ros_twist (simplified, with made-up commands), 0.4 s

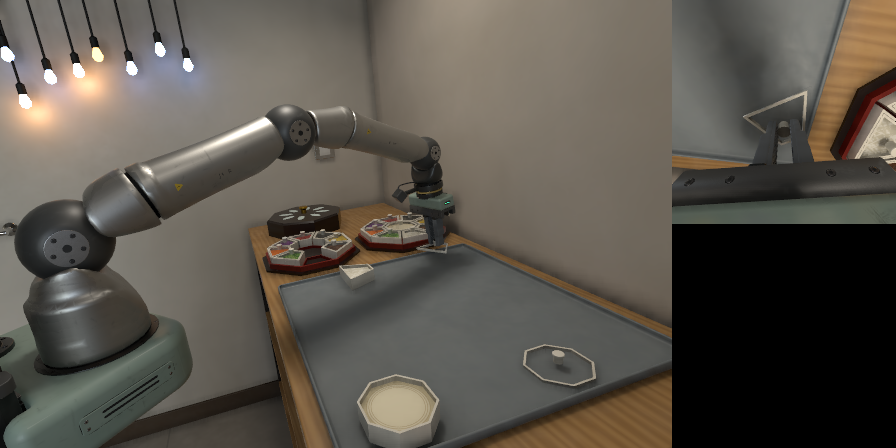R 719 -293 880, 8 -5 -100, 45 89 -1, 14. Camera -183 -610 1208, 80 54 -26, 53 -84 -12

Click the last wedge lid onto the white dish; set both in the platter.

twist: {linear: {x: -0.149, y: 0.113, z: 0.046}, angular: {x: 0.01, y: -0.01, z: -0.48}}
gripper: {position: 0.000}
